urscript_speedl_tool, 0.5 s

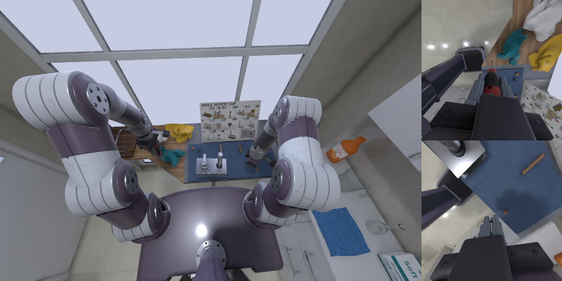R 226 746 318, 2 100 2, 47 -2 88, 7. L -270 605 335, 0 100 0, 19 0 98, 33. Base. Camera 924, 0 84 54, 100 0 0

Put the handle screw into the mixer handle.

speedl(in_tool([0.191, -0.174, -0.010, 0.00, 0.00, 0.95]), a=5) # right
rq_move(255) # right
speedl(in_tool([0.001, 0.000, 0.000, 0.00, 0.00, 0.00]), a=5) # left
rq_move(191) # left
set_base([0.000, 0.000, 0.000])
